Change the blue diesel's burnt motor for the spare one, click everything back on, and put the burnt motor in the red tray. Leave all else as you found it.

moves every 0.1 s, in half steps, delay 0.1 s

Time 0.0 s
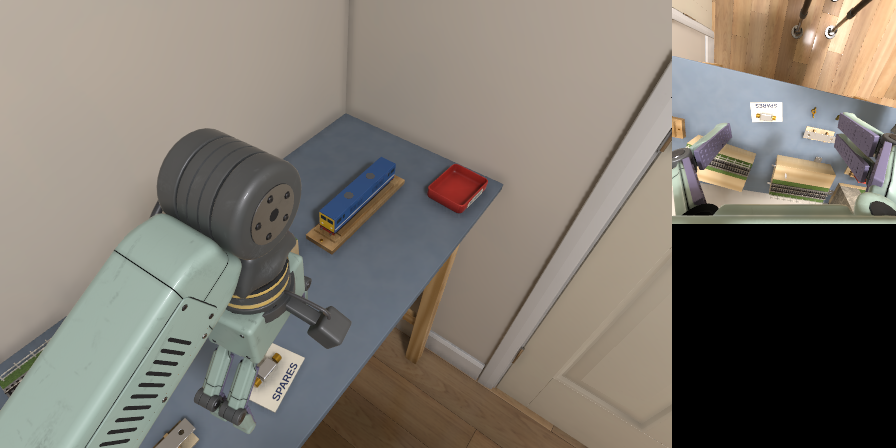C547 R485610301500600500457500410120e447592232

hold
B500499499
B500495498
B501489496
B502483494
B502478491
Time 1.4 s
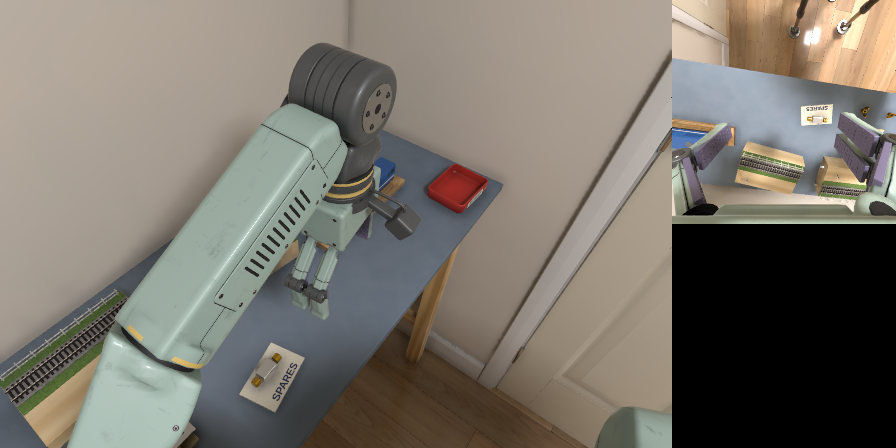C547 R507610337500600500449500414120e464592273

B503455482
B503454482
B503456482
B504458483
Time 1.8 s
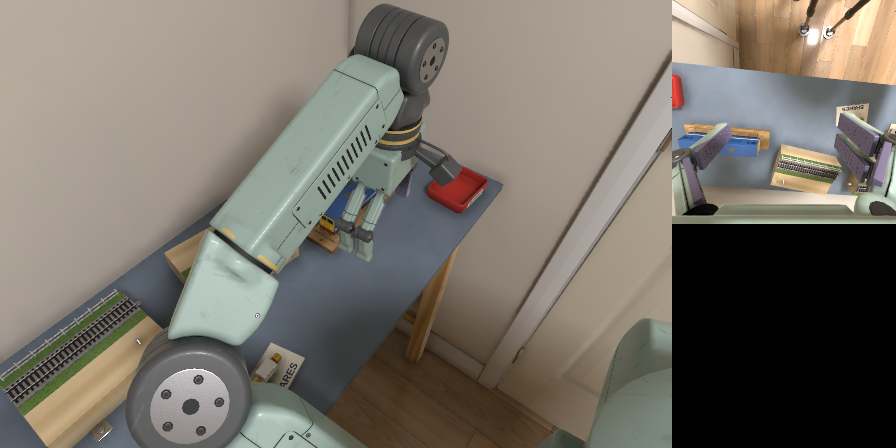C547 R521610357500600500445500416120e476592296

B503461484
B503464486
B502468487
B502471488
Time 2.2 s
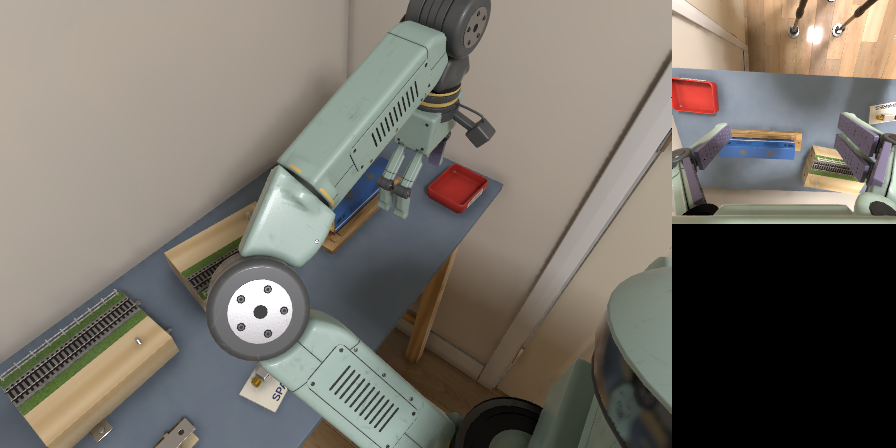C547 R535610374500600500441500419120e486592314

B502476490
B502481492
B502486495
B501492497
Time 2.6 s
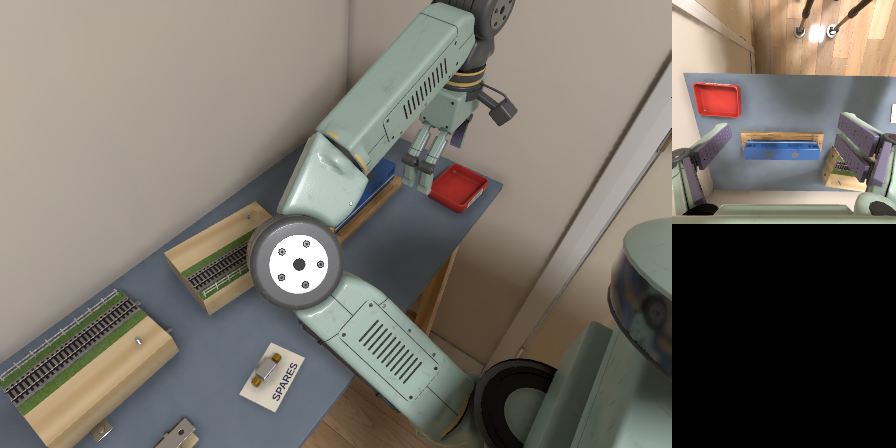C547 R543610384500600500439500421120e492592324

hold
hold
hold
hold
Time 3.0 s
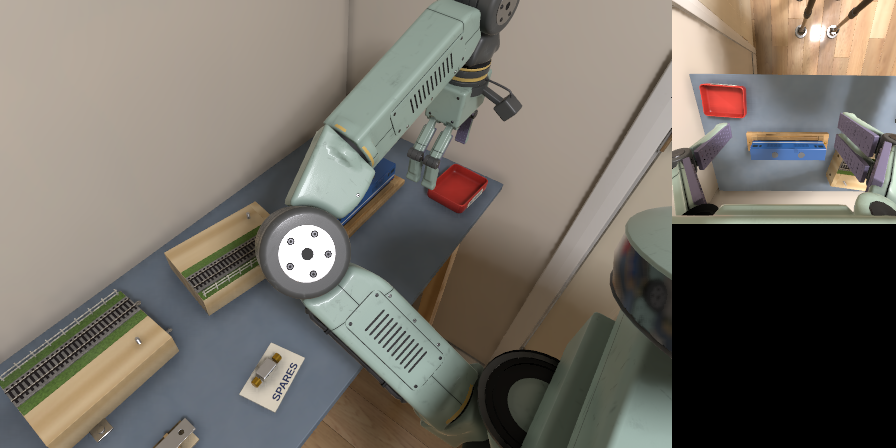C547 R544610385500600500439500421120e492592325

R500500500500498500491
R495500503500494500500
R489500506500486500484
R477500515500472500500e498500498
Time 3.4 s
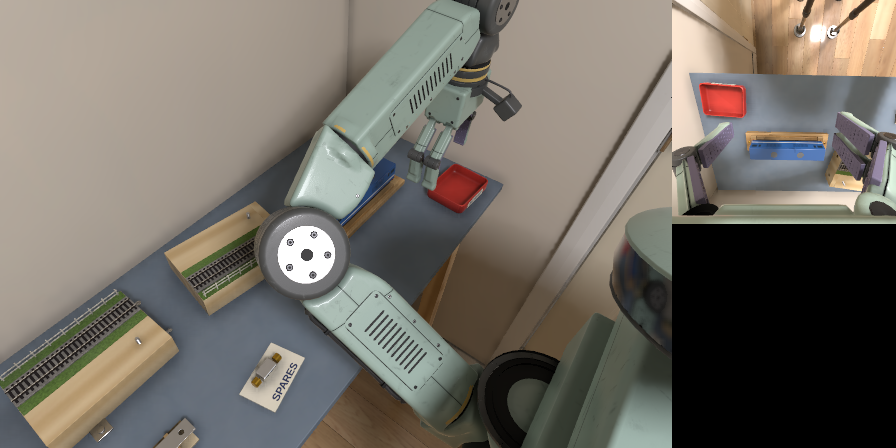C547 R543610386500600500443500418105e492592324

R471500520500460500489e498502500
R464502525500448500500e498502500
R459502526500438500485e498502498
R457500528500434500500e498502500
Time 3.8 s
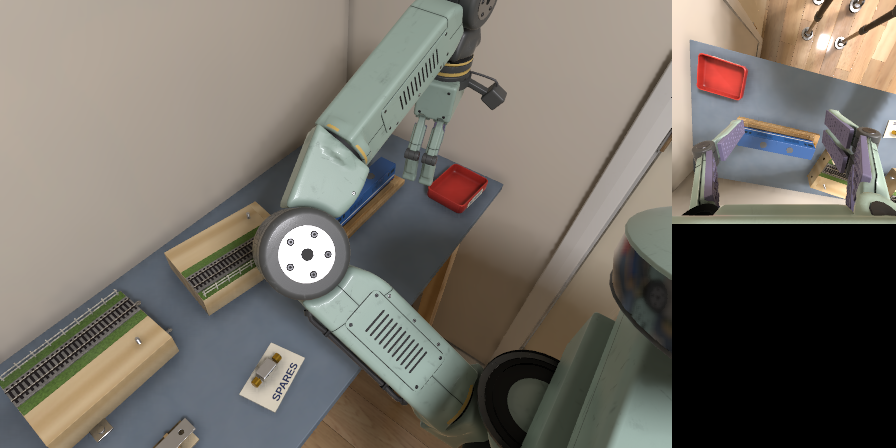C547 R537610390500600500469500405093e492592324

R459502528502434500485e498502502
R459508528500434502500e498502500
R457520528500434500487e496504497
R457540528500432500500
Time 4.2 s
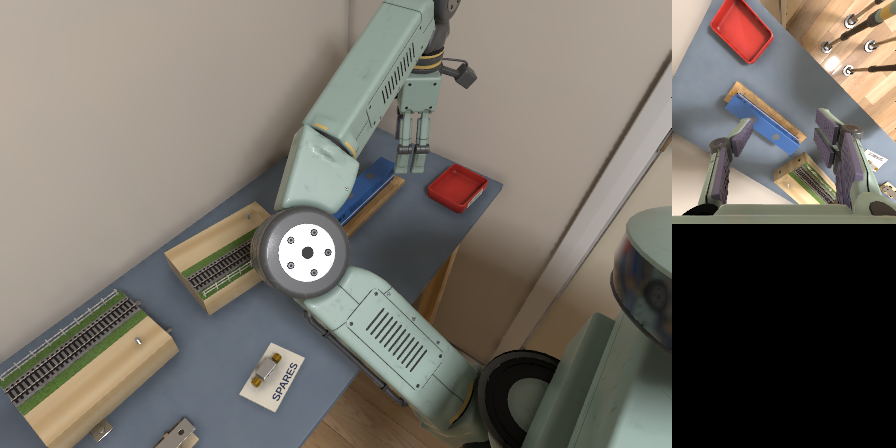C547 R528611396500600500517500401075e492593325

R457558528500434500486
R459566528500436502500e477532502
R459566526502440502490e475540506
R466560523502450500500e480530501
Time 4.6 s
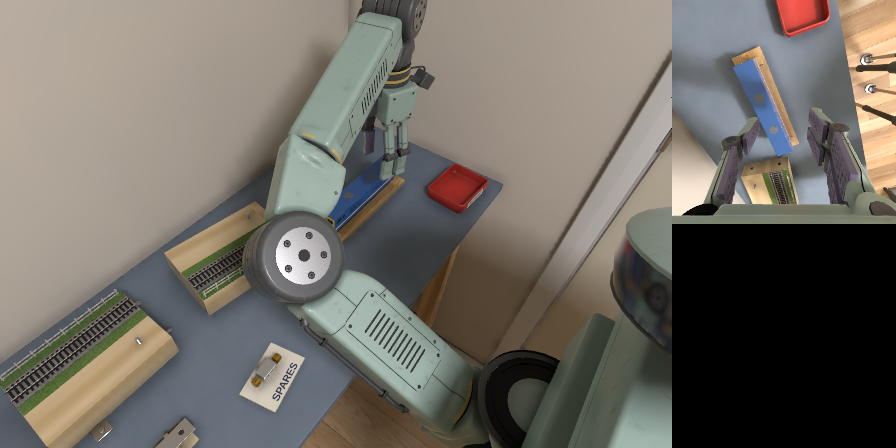C547 R519623401500600499560499420058e488598325

R473548516500464500500
R482532511500476500500
R491520507500486500500
R495508503502492500500
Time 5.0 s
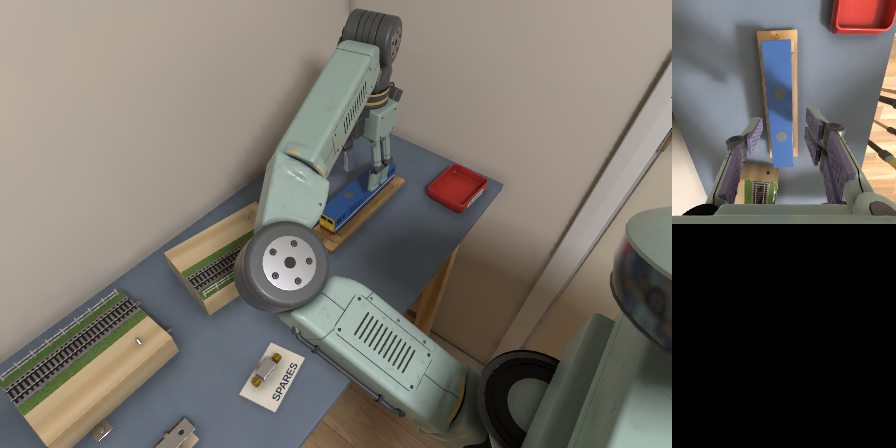C547 R514632405500600499578500437055e486600324

hold
hold
hold
hold
R500506500
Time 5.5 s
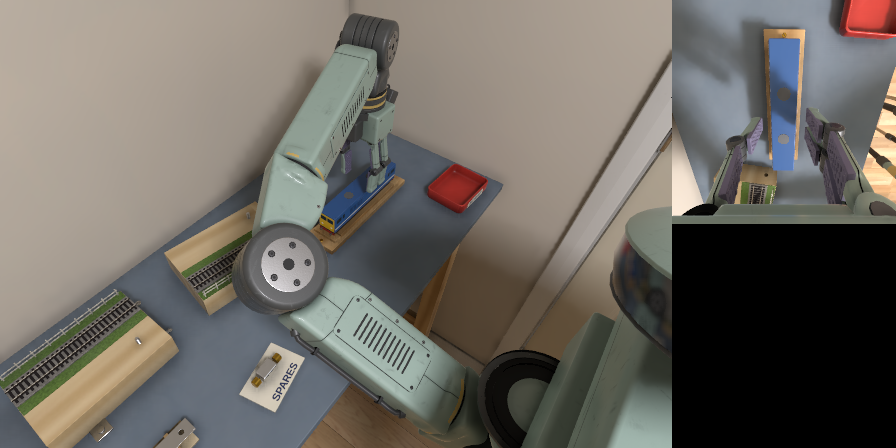C547 R514633405500600500579500439055e486600324

R500512500
R500524500
R500532500
R500538500
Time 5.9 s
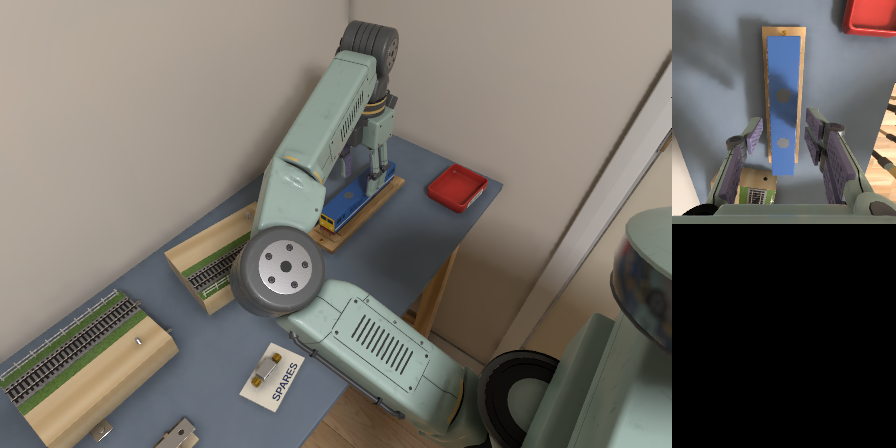C547 R514637405500600500579500439055e485602323

R500538500
R500532500
R500524500
R500516500
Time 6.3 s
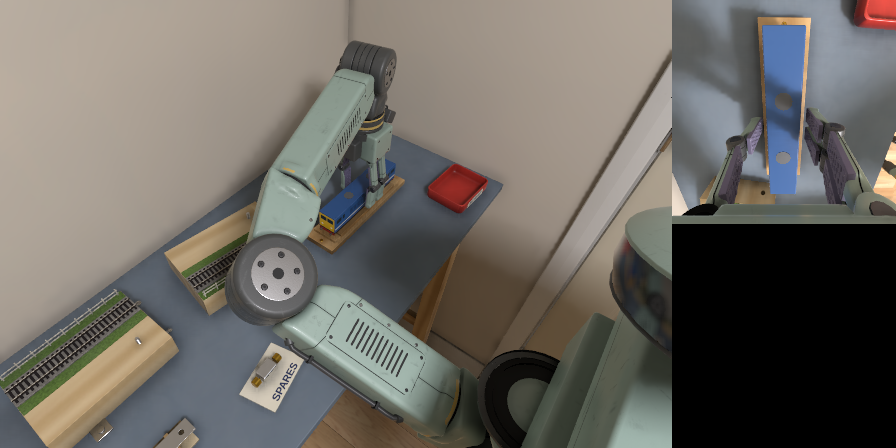C547 R514644405500600500579500439055e483605323

R500508500
R500502500
R500500500500500500475
hold
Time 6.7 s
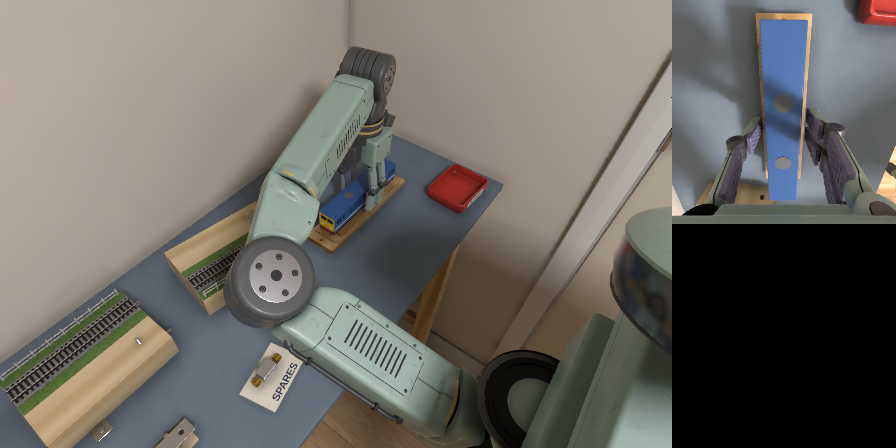C547 R514645405500600500579500439053e482605323

hold
R500500500
hold
hold
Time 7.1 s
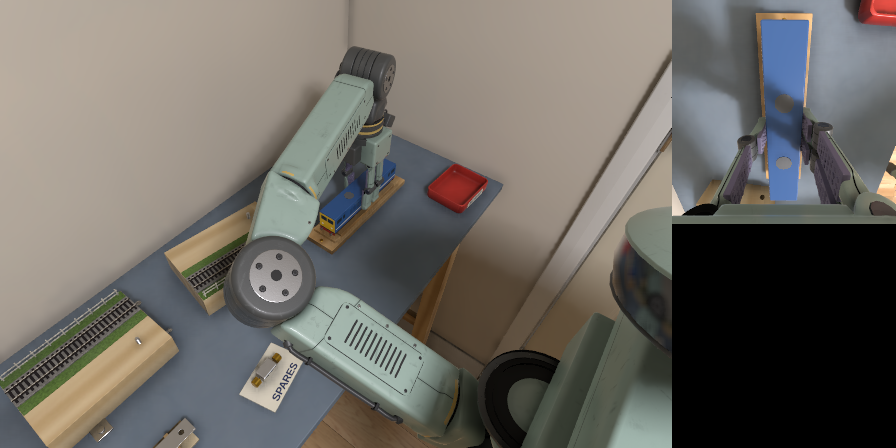C547 R514645405500600500579500439037e482605323

hold
R500500500500500500492
hold
R495500503
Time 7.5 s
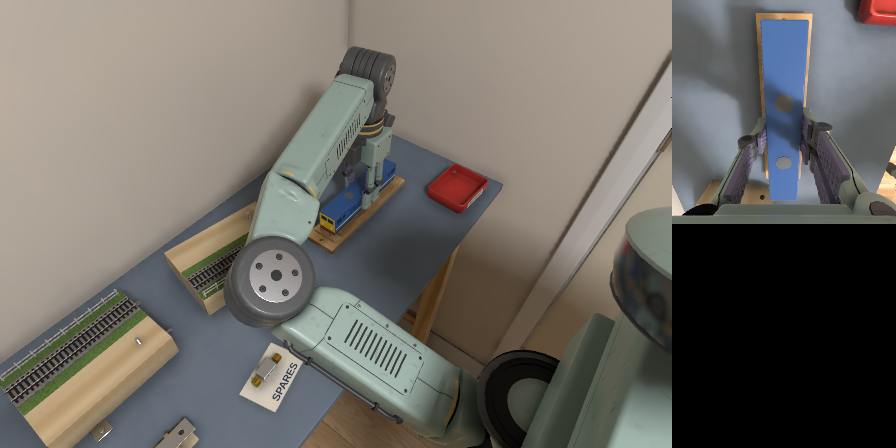C547 R514645405500600500579500439036e482605323

R493500505
R493500507
R493498507
R493494507
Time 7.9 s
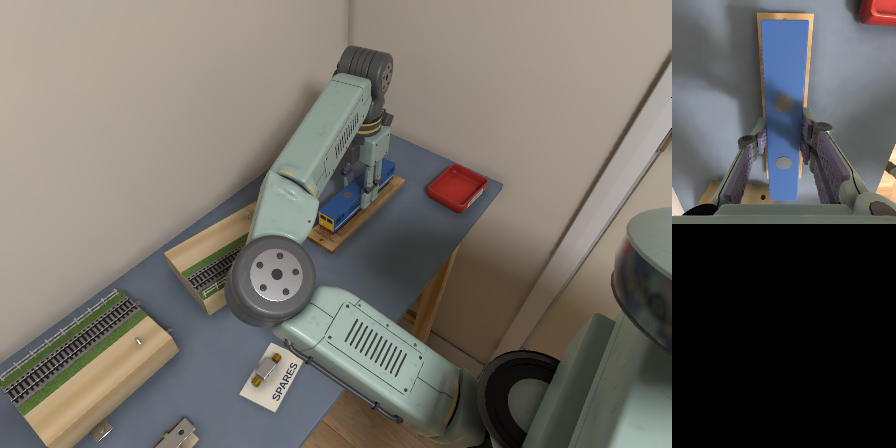C547 R513645405501600499579498439036e483606324

R493490505
hold
hold
hold
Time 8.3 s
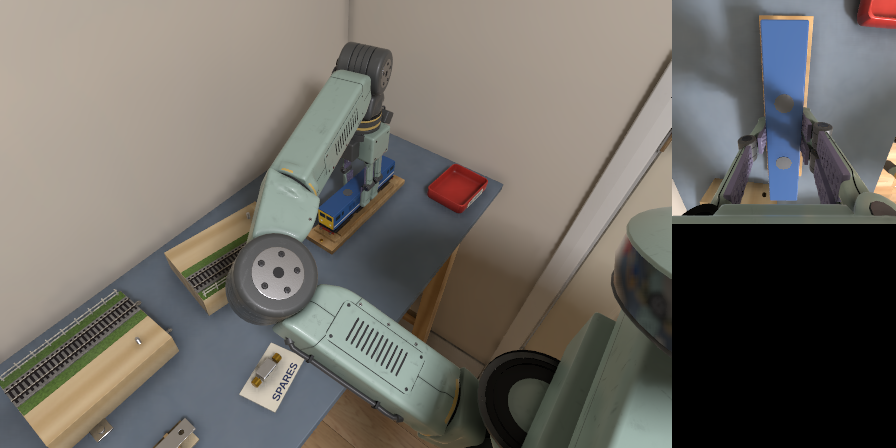C547 R513644405501600499579499439036e483605324

R498498500
R503496496
R503490496
R502484498
R502472500
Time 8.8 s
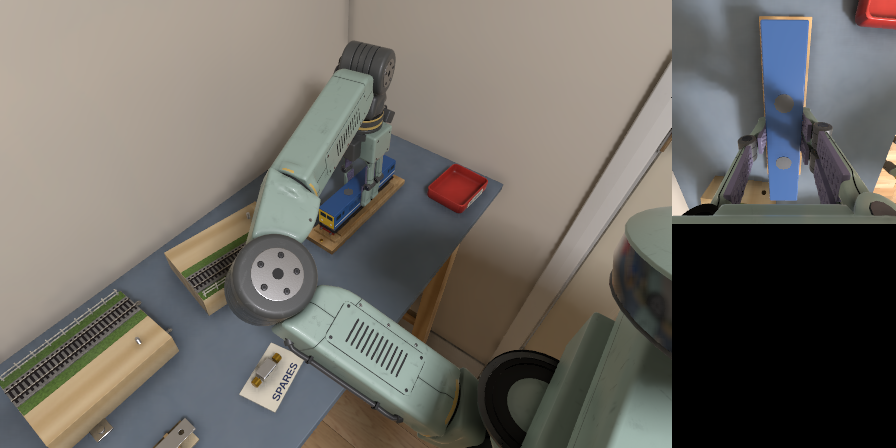C547 R514642405500600500579500439036e483604323

R500462500
R493464505
R486476514
R471488532
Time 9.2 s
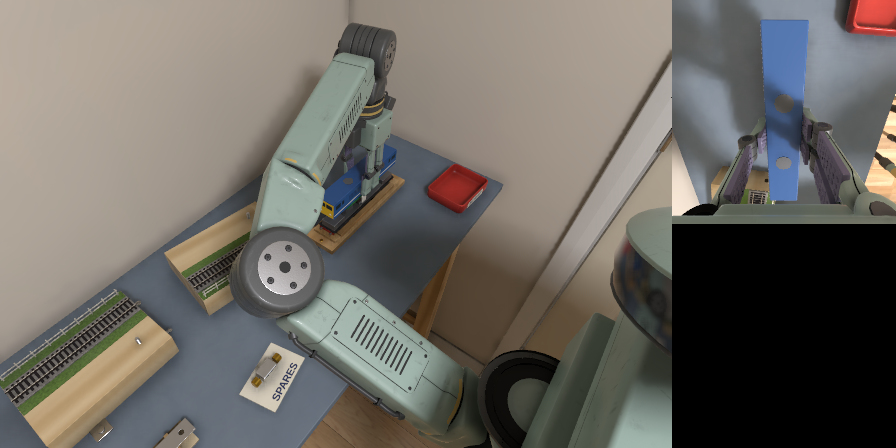C547 R512635406500600500579500439036e485602324

R457498544
R447508552
R443520556
R452536549
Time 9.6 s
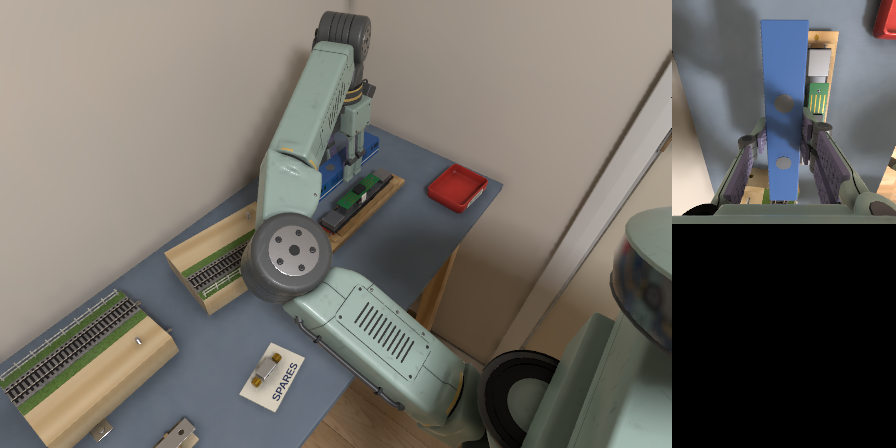C547 R502636416500600499579499439036e488604332

R463552539
R474560526
R485558516
R493544507
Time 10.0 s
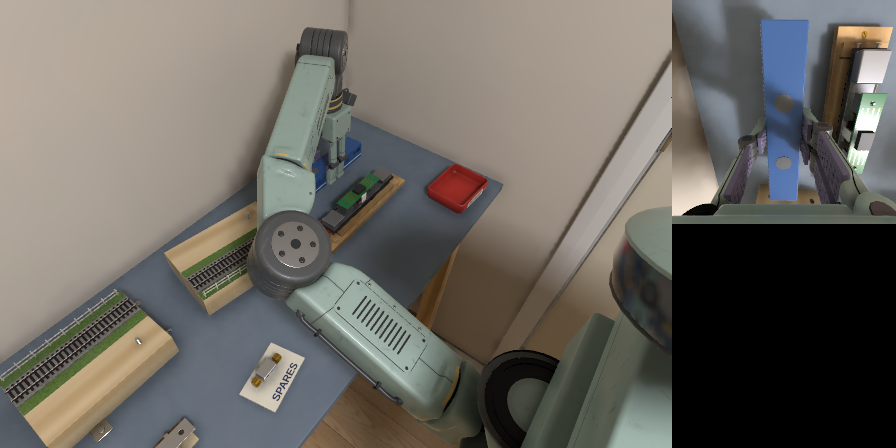C547 R496648422500600500579500439036e486610336

R498532502
R500516500
R500510500
hold
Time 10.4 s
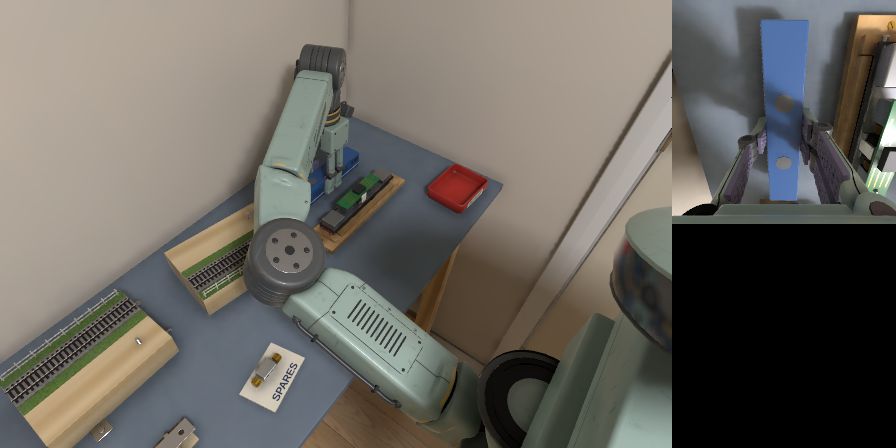C547 R496652423500600500579500439036e485612335

hold
R500502500500500500519
hold
hold
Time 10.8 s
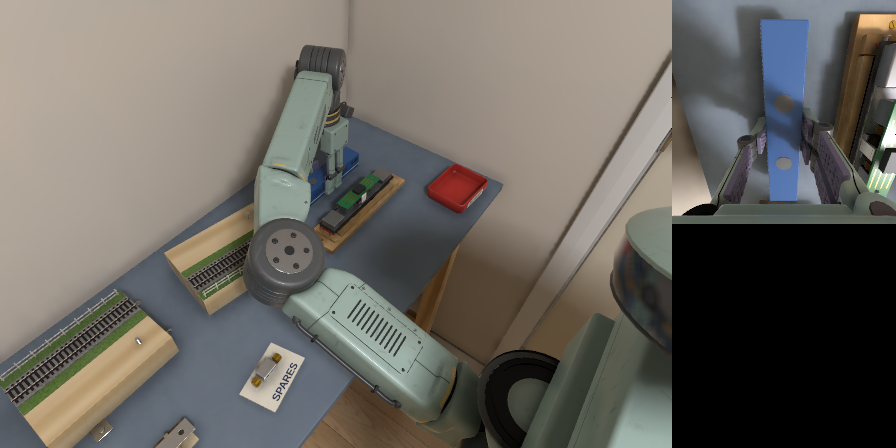C547 R496653423500600500579500439043e485612335

hold
hold
hold
R500498500
R500490500
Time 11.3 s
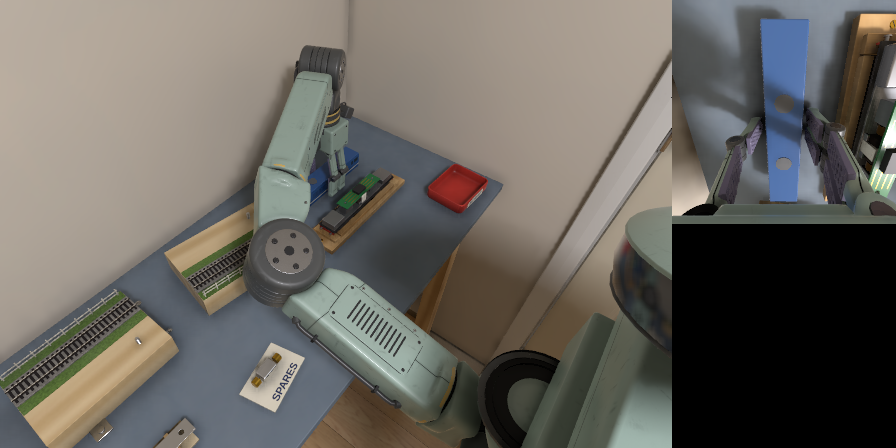C547 R496652423500600500579500439055e485612335

R500478500
R502458500
R502442498500500500492
R507432493
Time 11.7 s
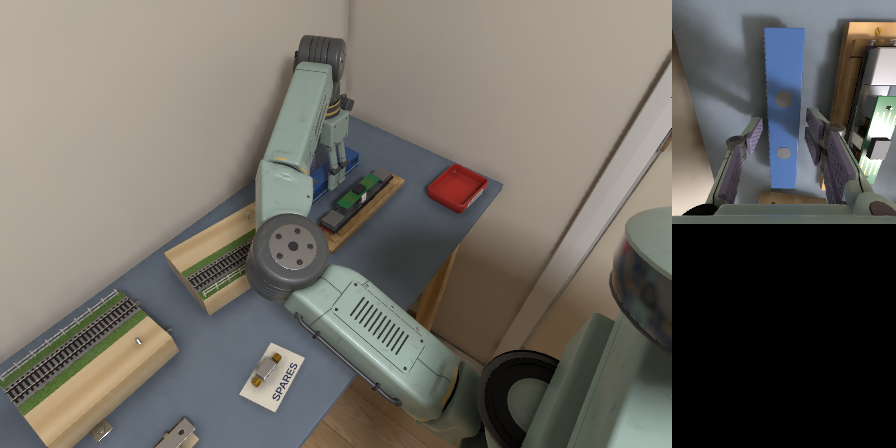C547 R496645423500600500579500439055e487609336

R515436484500500500484
R529452470
R541468456500500500488
R551484447
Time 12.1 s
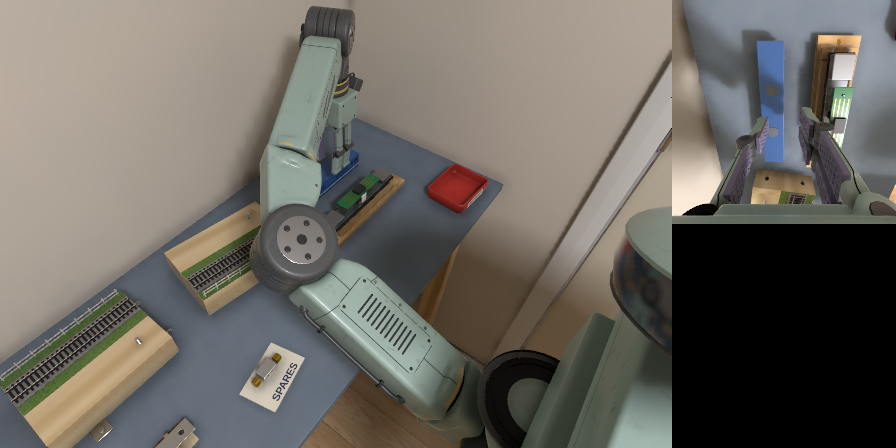C547 R502634417500600501579501439036e488603332

R555494444498500500487
R550500451
R539502462
R526502476
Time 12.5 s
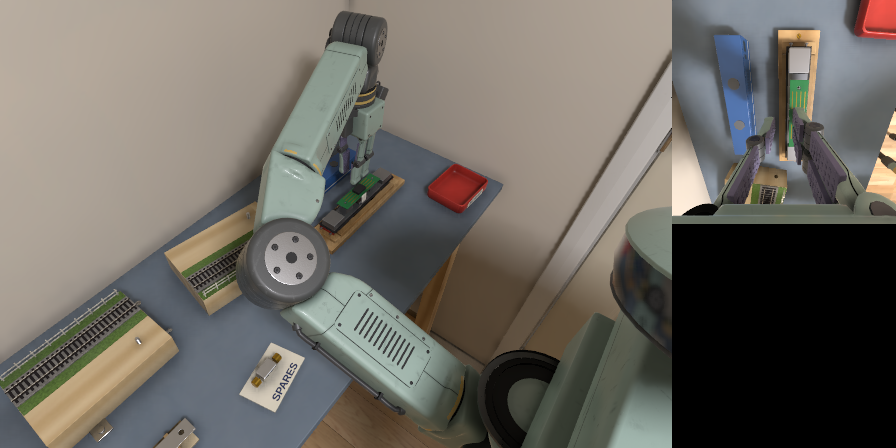C547 R512633407499600500579501439023e486601325

R515500484
R507500493
hold
hold
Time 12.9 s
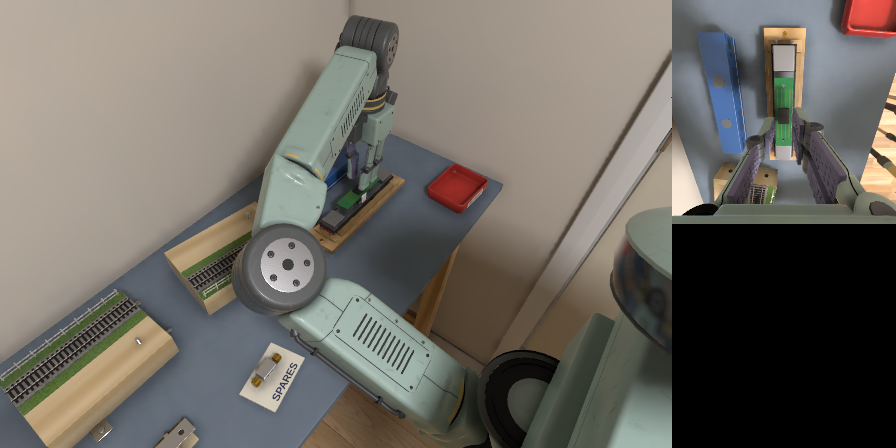C547 R514633405500600500579500439023e486601324

hold
hold
R500504500
R500510500
R500520500
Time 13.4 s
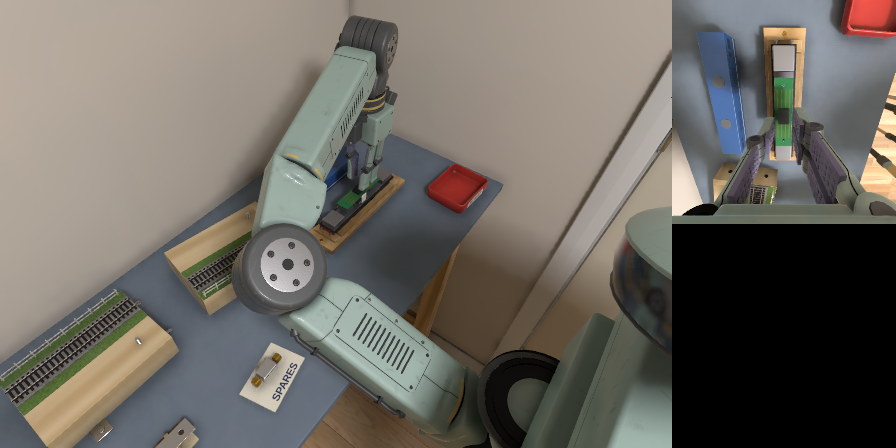C547 R514634405500600500579500439023e485601324

R500526500
R500524500
R500520500
R500512500
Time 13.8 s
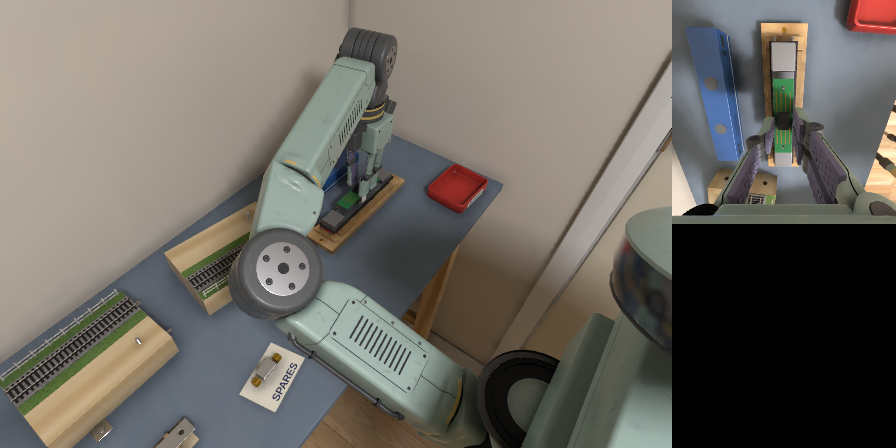C547 R514639405500600500579500439023e484603324

R500508500
hold
hold
R500500500500500500485
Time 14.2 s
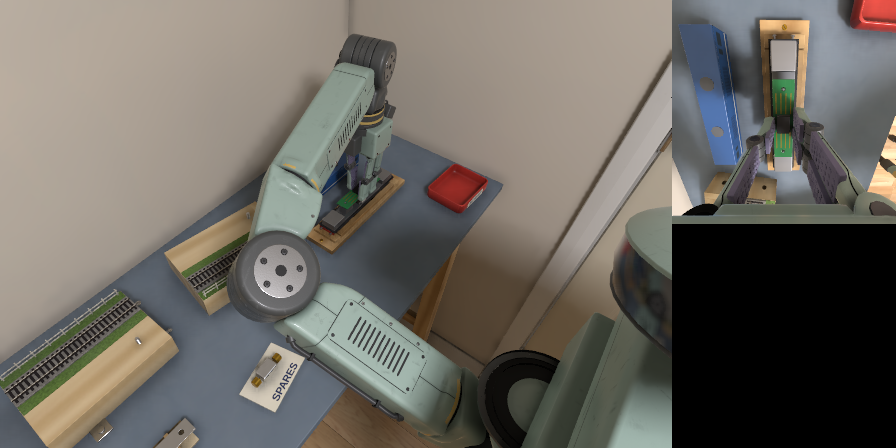C547 R514640405500600500579500439023e484603323

hold
hold
hold
hold
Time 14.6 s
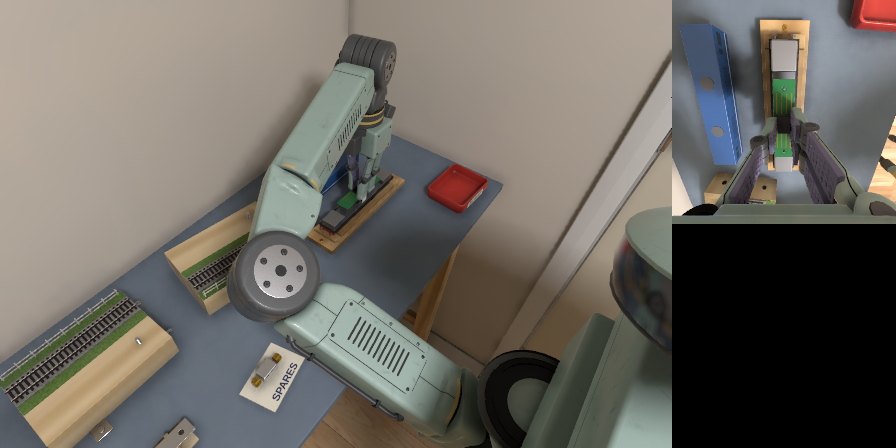C547 R514640405500600500579500439016e484603323

hold
hold
hold
hold
